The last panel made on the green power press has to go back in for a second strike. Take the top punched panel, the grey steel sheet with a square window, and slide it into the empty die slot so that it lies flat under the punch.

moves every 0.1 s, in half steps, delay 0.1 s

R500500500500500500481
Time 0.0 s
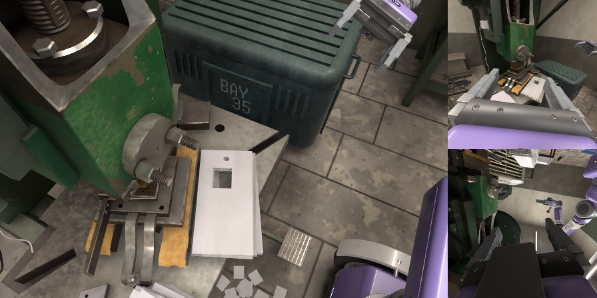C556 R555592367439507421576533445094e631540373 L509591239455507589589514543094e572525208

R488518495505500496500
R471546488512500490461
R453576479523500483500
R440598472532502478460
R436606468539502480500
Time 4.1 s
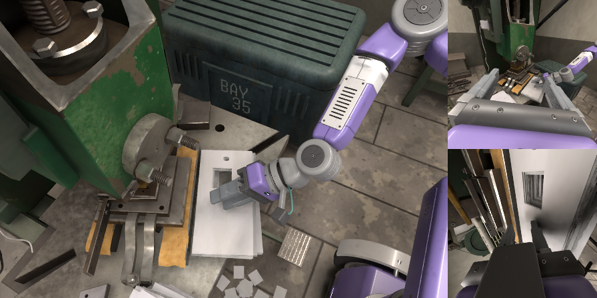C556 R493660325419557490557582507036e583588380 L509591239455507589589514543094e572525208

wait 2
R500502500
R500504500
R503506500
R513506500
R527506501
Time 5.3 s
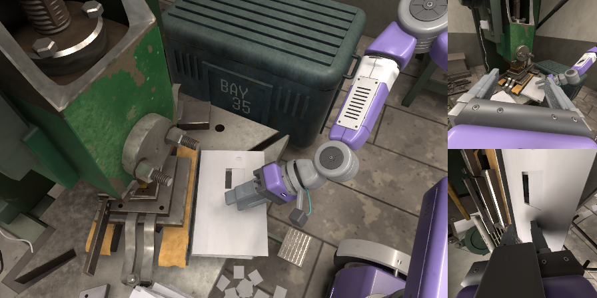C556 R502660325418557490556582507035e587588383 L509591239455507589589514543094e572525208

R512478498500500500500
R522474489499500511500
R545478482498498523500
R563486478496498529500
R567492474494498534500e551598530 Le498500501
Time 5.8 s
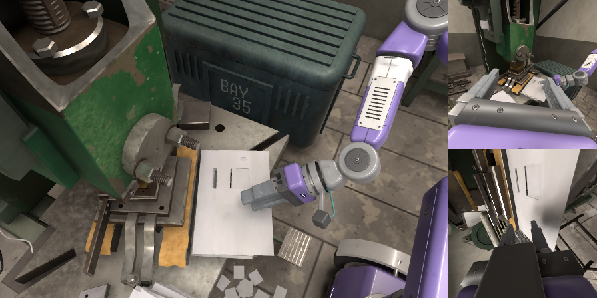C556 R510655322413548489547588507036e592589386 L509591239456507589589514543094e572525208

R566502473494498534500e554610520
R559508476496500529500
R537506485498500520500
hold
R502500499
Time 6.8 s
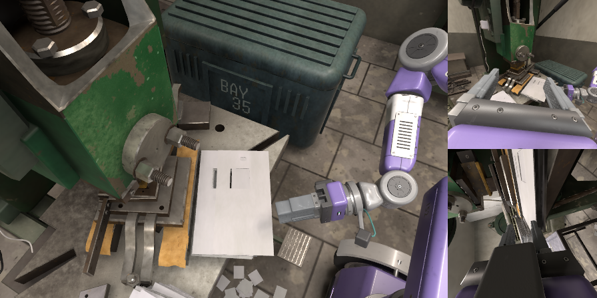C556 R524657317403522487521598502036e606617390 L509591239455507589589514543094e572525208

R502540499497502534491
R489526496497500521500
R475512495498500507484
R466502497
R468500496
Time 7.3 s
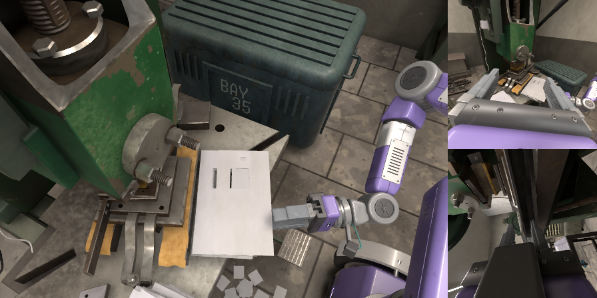C556 R521665317401500488500600500031e610634385 L509591239455507589589514543094e572525208

R479500497
hold
hold
R503500500500500500480
hold
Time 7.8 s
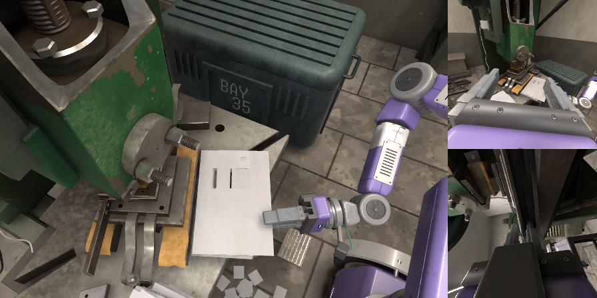C556 R517665316401500488500600500020e607634384 L509591239455507589589514543094e572525208

hold
hold
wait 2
R500476500
R496452498
R482442489
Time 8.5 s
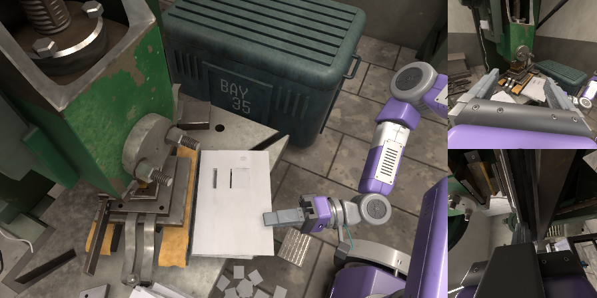C556 R518664316401500488500600500001e607633385 L509591239455507589589514543094e572525208

R467448476
R448458463501502502500
R436468455
R432476453501502502500
R436478455
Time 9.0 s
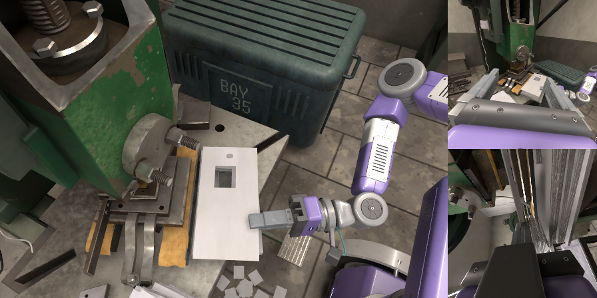C556 R507652309401501489501600500001e595630381 L509591239455507589589514543094e572525208

R460484471
hold
hold
hold
R480500501
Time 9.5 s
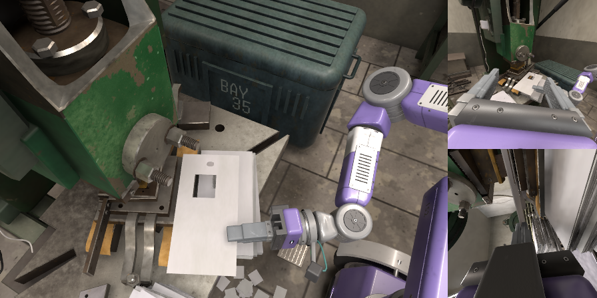C556 R498649303401501490501600500001e587630375 L509591239455507589589514543094e572525208

R463500503
R460502502501500504500
R464504501
R459504501501500502500
R449500501
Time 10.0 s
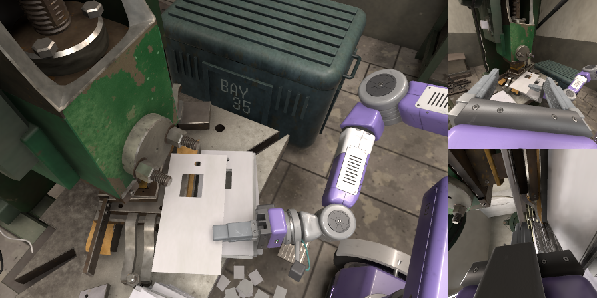C556 R490650303401499489499600500001e583630373 L509591239455507589589514543094e572525208

R440500504
R436500505
R437498506
R441498511
R451500510
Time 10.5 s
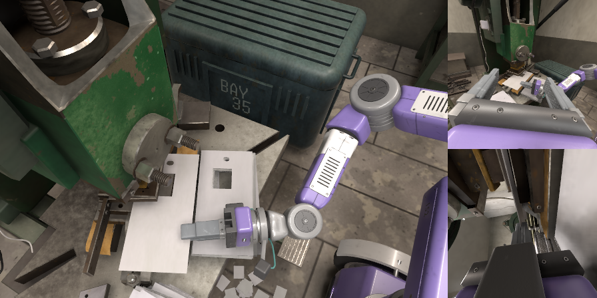C556 R474650304401500489500600500001e576628367 L509591239455507589589514543094e572525208

R464498510
R481498506
R494498502
hold
hold
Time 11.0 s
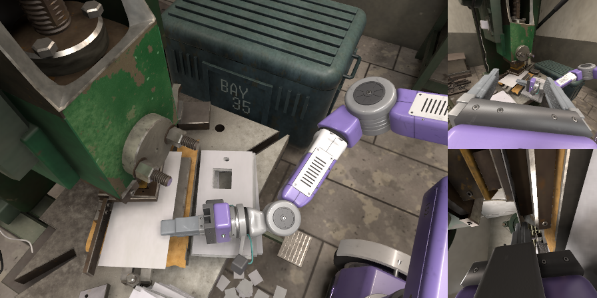C556 R466650306401500489500600500001e573627364 L509591239455507589589514543094e572525208

R497500500
R493500501
R490498501
R490498501
R489498499
R500498500
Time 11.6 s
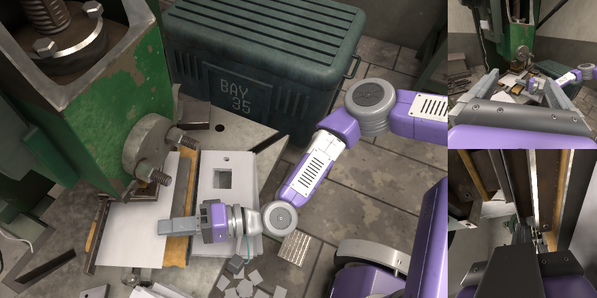C556 R464650306401500490500600500001e572627363 L509591239455507589589514543094e572525208

hold
hold
hold
hold
hold
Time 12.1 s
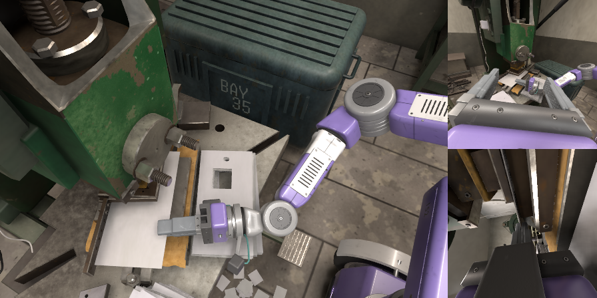C556 R464650306401500490500600500001e572627363 L509591239455507589589514543094e572525208

R500500500500500500512
hold
R500498500
hold
R502500499
R518502500
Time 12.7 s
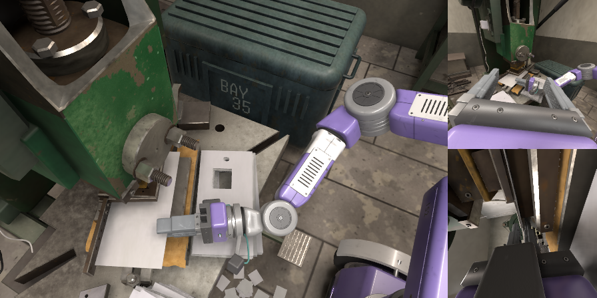C556 R464650306401500490500600500013e572626363 L509591239455507589589514543094e572525208

R537502503500500500504
R548498507500500497500
R551494507500500494519
R548484507501500486500
R546474505502500475525
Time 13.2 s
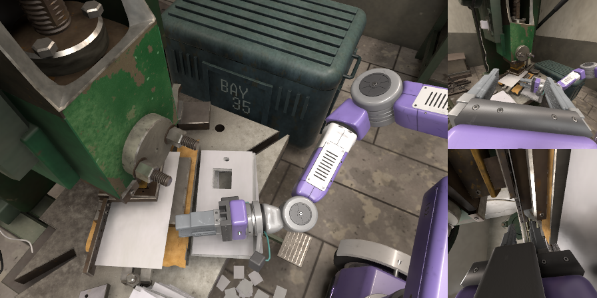C556 R475649307401503490503600500036e577625369 L509591239456507589589514543094e572525208

R548468504504500468500
R548468504504500468525
R548468504503500466500
R548466504503500466525
R548464504503500466500
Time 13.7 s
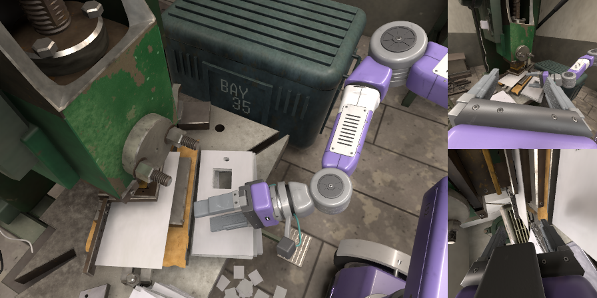C556 R487642309405529490529596503075e578604377 L509591239456507589589514543094e572525208

R548466504504500468500e513400500
R534478503503500476500e510436497
R513492500e504476499
hold
hold
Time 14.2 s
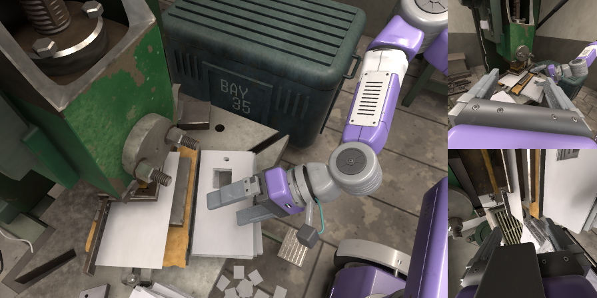C556 R497635309414550491550587505094e581584378 L509591239455507589589514543094e572525208

hold
hold
hold
hold
hold
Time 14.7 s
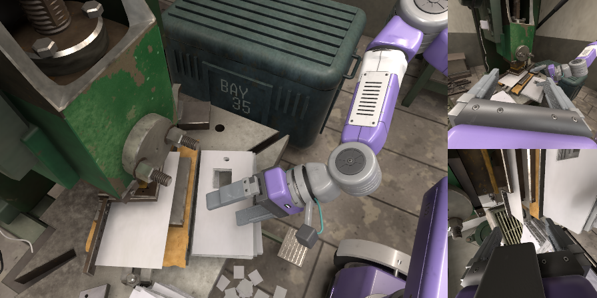C556 R496635309414550491550587505094e581584378 L509591239455507589589514543094e572525208

hold
hold
hold
hold
hold
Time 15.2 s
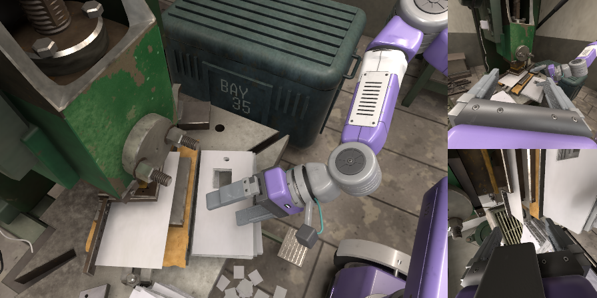C556 R496635309414550491550587505094e581584378 L509591239455507589589514543094e572525208

done
